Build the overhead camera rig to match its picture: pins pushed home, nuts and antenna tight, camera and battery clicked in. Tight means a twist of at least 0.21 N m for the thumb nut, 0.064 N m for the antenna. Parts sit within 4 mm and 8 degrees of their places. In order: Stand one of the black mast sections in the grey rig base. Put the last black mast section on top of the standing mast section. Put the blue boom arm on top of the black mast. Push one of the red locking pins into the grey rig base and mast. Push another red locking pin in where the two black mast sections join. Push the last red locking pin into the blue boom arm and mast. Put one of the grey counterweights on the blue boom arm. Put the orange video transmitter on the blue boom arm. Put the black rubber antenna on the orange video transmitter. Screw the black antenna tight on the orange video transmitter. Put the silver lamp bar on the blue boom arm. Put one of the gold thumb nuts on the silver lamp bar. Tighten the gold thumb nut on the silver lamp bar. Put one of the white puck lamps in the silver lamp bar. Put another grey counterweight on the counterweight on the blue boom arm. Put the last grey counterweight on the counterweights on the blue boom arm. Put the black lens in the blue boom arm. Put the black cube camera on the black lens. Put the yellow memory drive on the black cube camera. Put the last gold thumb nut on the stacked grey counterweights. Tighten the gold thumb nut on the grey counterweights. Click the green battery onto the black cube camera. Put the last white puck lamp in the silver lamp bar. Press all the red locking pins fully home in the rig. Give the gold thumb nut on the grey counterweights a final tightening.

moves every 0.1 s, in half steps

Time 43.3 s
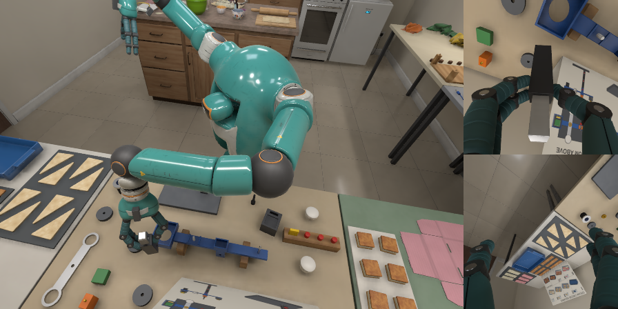C546 R404589468477596487548500412126t500425646i512574647m488574647e426569539 L447649313505594467597504525024t500521645i512480646m488480647e518589318

L533458615508450494500e475470516
L533458615505450494500e472474519
L534462612504450492500e467472522
L532456613502450493500e467450532
L533460615500450490500e465436541
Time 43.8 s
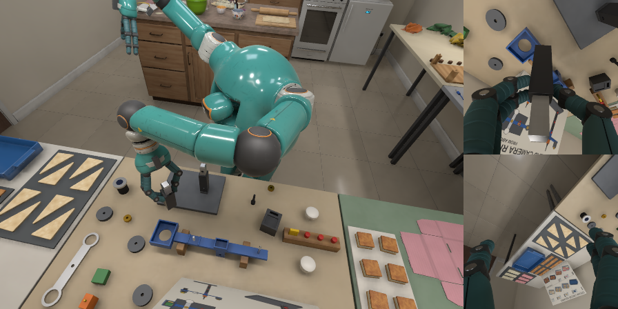C546 R404589468477596487548500412126t500425646i512574647m488574647e426569539 L456638343522595476576498565024t500521645i512480646m488480647e511579323

L536458615497450490500e465444543
L535460614497450490500e465452543
L533460615494450489500e467444552
L533462615493450488500e465448556
L533458615490452487500e466456555
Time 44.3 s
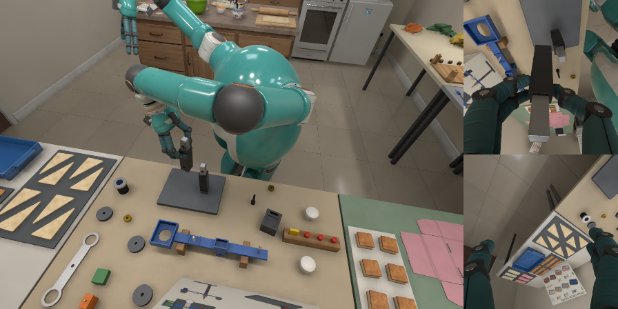C546 R404589468477596487548500412126t500425646i512574647m488574647e426569539 L466627374540591485540497592024t500521645i512480646m488480647e502564336

L532476606490456487500e464474549
L528494591492462489500e468484544
L517516557496476491500
L507534522
L501530504502498499500
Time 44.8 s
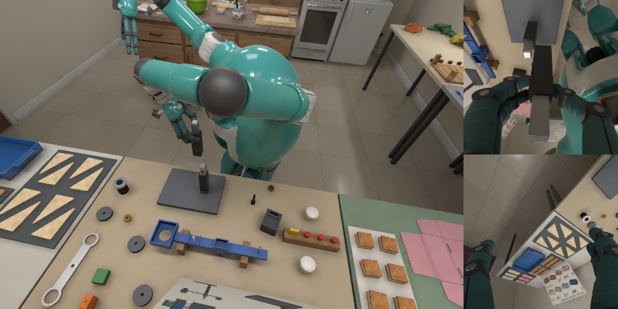C546 R404589468477596487548500412126t500425646i512574647m488574647e426569539 L471630390549586491518500598024t500521645i512480646m488480647e495562345

hold
hold
hold
L512500476498500501500
L523504453
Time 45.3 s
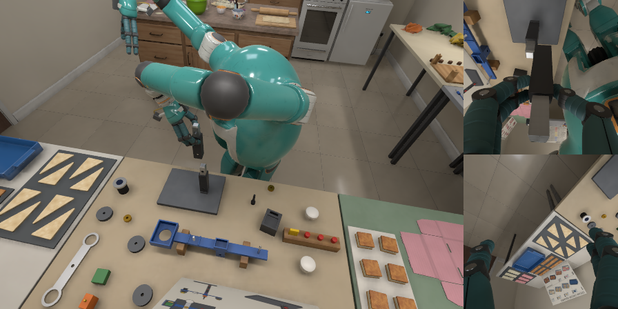C546 R404589468477596487548500412126t500425646i512574647m488574647e426569539 L472630387549587490518501598024t500521645i512480646m488480647e496562343

L524508452498502501500
L518512467
L508516484
L502520496499500498500
L498528501
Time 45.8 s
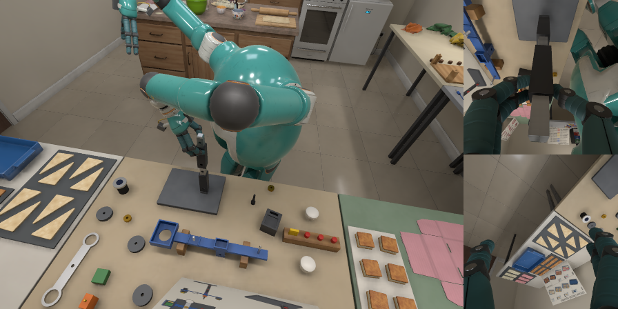C546 R404589468477596487548500412126t500425646i512574647m488574647e426569539 L475635381549587489519502598024t500521645i512480646m488480647e500564338

L500536500
L501540502
L501536502
L501528502
L498520501
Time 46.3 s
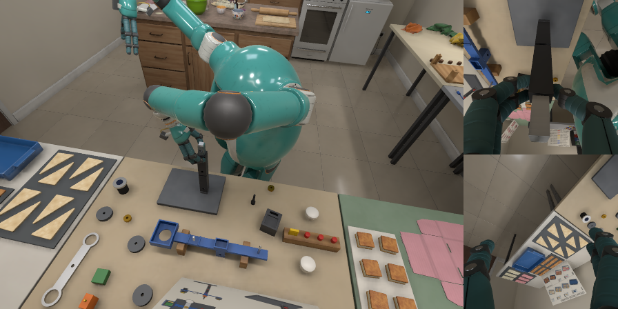C546 R404589468477596487548500412126t500425646i512574647m488574647e426569539 L475644381549587489519502598024t500521645i512480646m488480647e497569337

L498510501
hold
Lt500478491m500519492
hold
L500502500t500483494i500514495m500515494
Lt500494499i500505499m500505499
L500500500t500501500i500499500m500499500
L500498500t500502500i500498500m500498500
Lt500503500i500497500m500497500
Lt500503500i500497500m500497500
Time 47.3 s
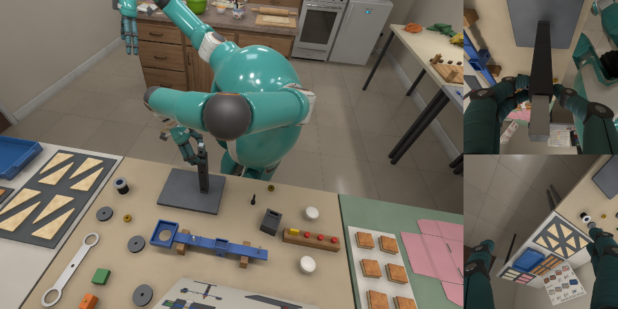C546 R404589468477596487548500412126t500425646i512574647m488574647e426569539 L475644381549587489519502598030t500524645i512477647m488477647e497570337

hold
Lt500501500
Li500498500m500498500
L500496500t500501500
L500474500e508480504
L500448500
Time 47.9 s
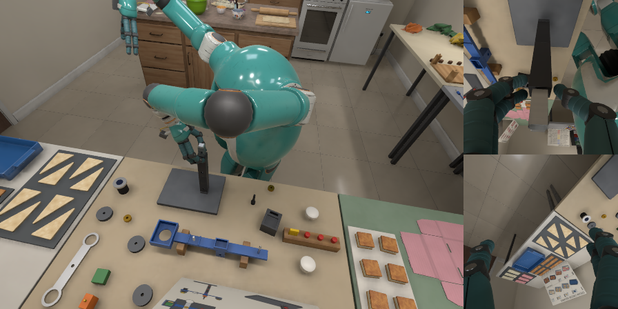C546 R404589468477596487548500412126t500425646i512574647m488574647e426569539 L475640381549587489519502598036t500527645i512474647m488474647e498568338

L499432498t500501500
L500428497t500504500i500496500m500496500
L502428486500500503500
L503434470501500504500
L509456438503500510500
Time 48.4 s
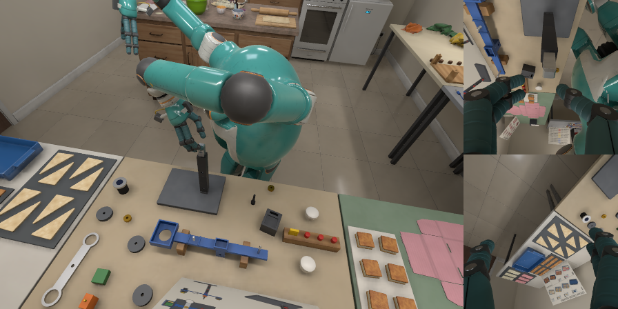C546 R404589468477596487548500412126t500425646i512574647m488574647e426569539 L476622376546588490519502598043t500530645i512470647m488470647e505559337

L513482408505500516500
L516510388506500521500
L517534385505500524500e600524443
L516558394504500525500
L515576406504500525500
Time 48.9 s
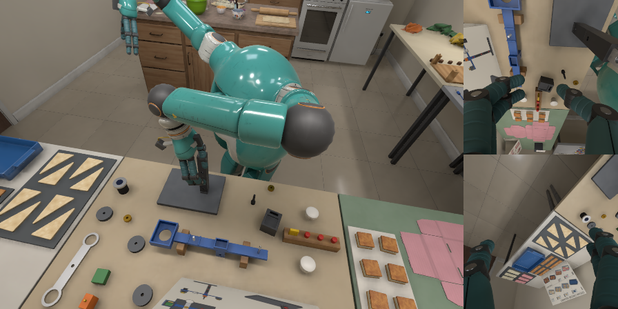C546 R404589468477596487548500412126t500425646i512574647m488574647e426569539 L480630348526596494518501598044t500531645i512470647m488470647e530564322

L515592416505500524500
L514598422505500524500
L512602426505502524500
L511604432505502524500
L511600444506500521500e544536489
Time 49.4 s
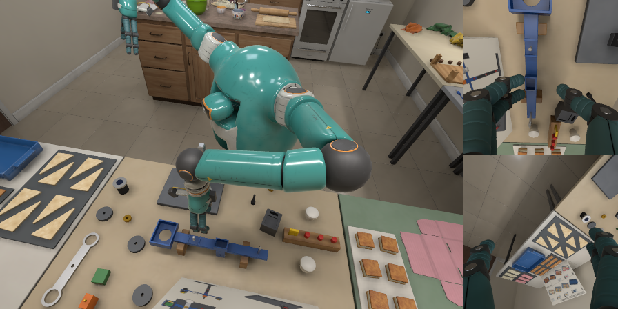C546 R404589468477596487548500412126t500425646i512574647m488574647e426569539 L483658327506600499519500598044t500531645i512470647m488470647e549578315

L507590460502500516500
L503572478500500510500
L501554492501500504500
L500528500
hold
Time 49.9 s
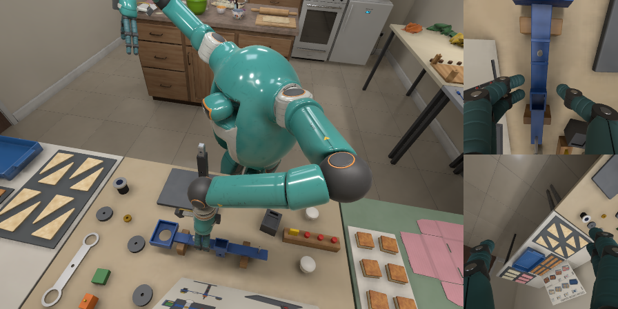C546 R404589468477596487548500412126t500425646i512574647m488574647e426569539 L483672323500600500519500598044t500531645i512470647m488470647e552584313

L498500501
hold
L500504500
L500518497
L501534494
L499542496
